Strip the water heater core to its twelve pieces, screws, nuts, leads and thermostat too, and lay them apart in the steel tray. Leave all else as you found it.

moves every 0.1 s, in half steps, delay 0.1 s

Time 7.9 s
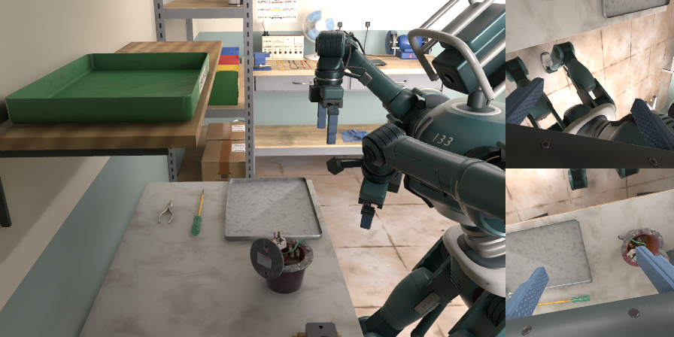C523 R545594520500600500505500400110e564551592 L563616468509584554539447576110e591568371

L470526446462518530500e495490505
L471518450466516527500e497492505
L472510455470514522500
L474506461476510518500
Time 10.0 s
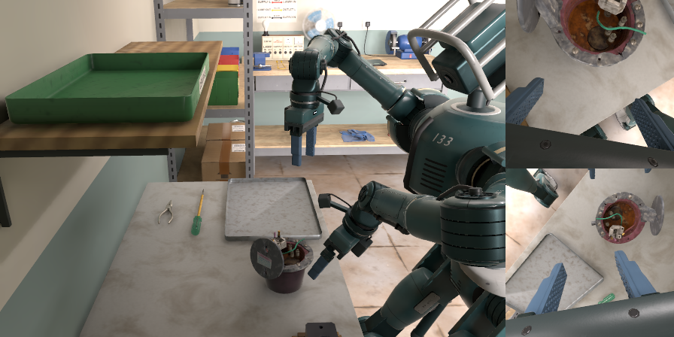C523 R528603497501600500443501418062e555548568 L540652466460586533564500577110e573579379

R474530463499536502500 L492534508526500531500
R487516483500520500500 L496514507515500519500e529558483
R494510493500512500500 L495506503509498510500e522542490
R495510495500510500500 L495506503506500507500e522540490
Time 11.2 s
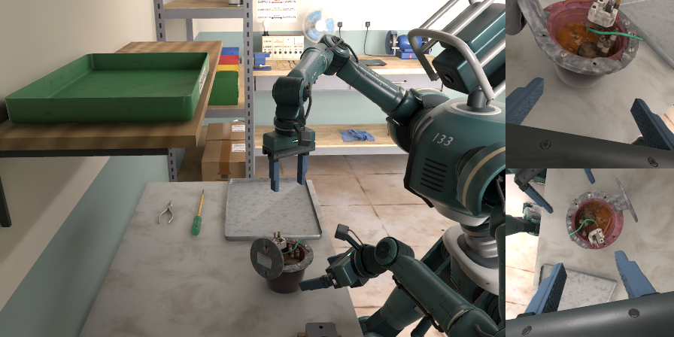C523 R519614486500600500412500452062e551550555 L536662472438557554565500576110e603635374

R490532486500528500500 L488508503515498517500e589582544
R490540486500534500500 L487508507517498518500e584572549
R488546484500538500500 L485506508517498518500e572556548
R486552485500538500500 L485506508516498521500e556540544
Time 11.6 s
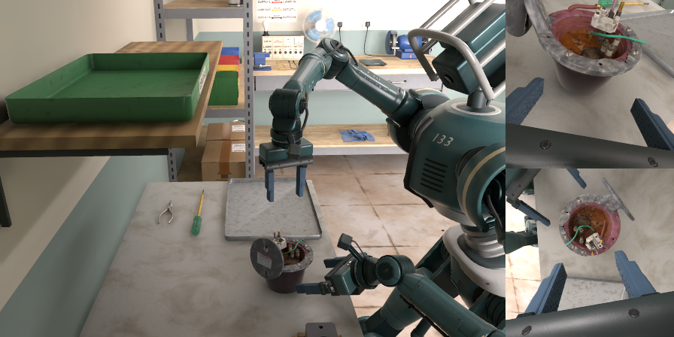C523 R517622483500600500404500472062e549553550 L534664472431543558564499577110e621650384

R488550484500534500500 L489506507513498517500e537526532
R491542488500530500500 L493504506509500512500e522518521
R494530491500522500500 L495502505506500507500e511510512
R496522493500514500500
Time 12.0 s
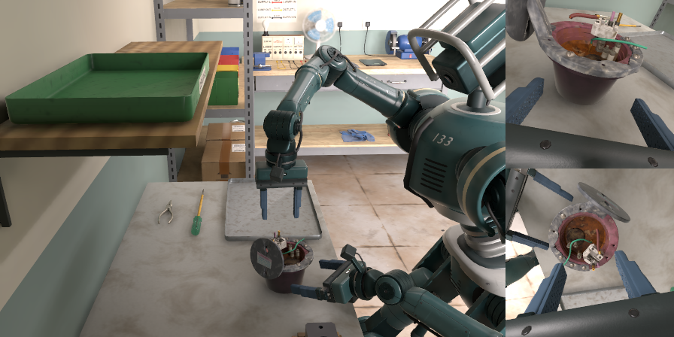C523 R515631481500600500400500495062e547556546 L532665474427531561564500577110e626654388

R497512497500508500500
L502500500
hold
hold
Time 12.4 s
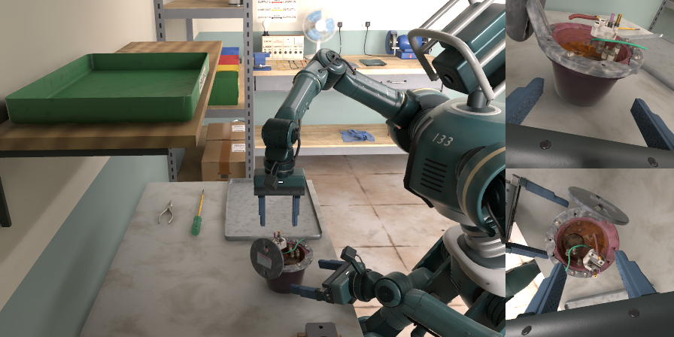C523 R514634480500600500400500502062e547557545 L531665474426529561564500577110e626654389

R496510499498502500460 L485504506e491510513
R491520498498502500460 L468510512e482522527
R487524497500502500460 L457516517e475530539
R487524497500502502468 L454518522e473532548
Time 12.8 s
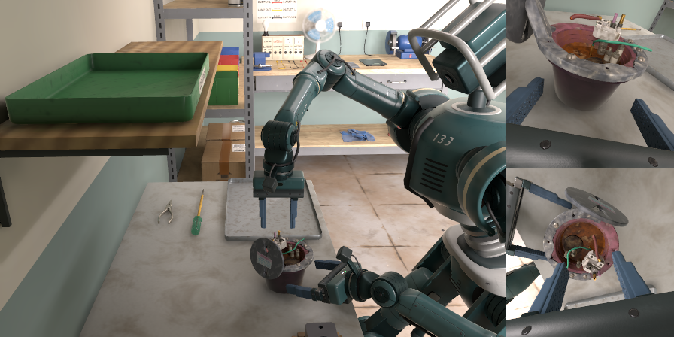C523 R513637480500600500400500503047e546559544 L527667476426529561564500577110e623658394

R491522498500502502500 L457516525e475530549
R494516500500502500500 L465512525e481526546
R496508499 L476510518e486518536
L483506513e492512525
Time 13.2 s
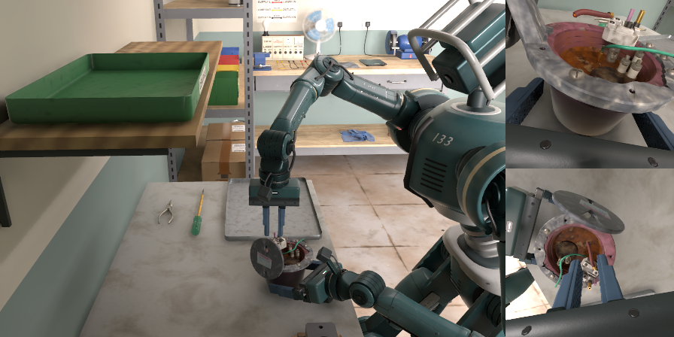C523 R511641479500600500400500505019e545561543 L518670481427529561564500577110e618664404

L491504506e495506514
hold
L500500500
hold
L500500500500500500460
L500500500500500500460
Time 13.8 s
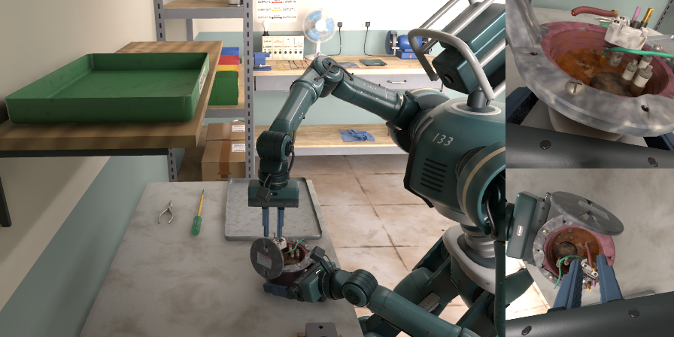C523 R511641479500600500400500505019e545561543 L516671482426529561564500577110e618664406

L500500500500500500460
L500500500500500500460
L500500500500500500490
L500500500500500500490
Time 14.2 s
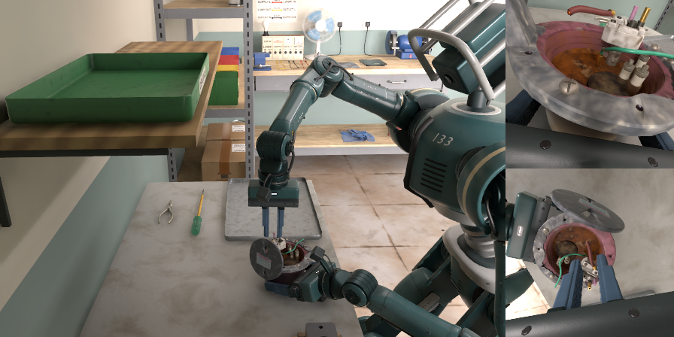C523 R511641479500600500400500505019e545561543 L516671482426529561564500577099e618664406

L500500500500500500490
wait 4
R500514498
R499528496
R499536496
R500536498
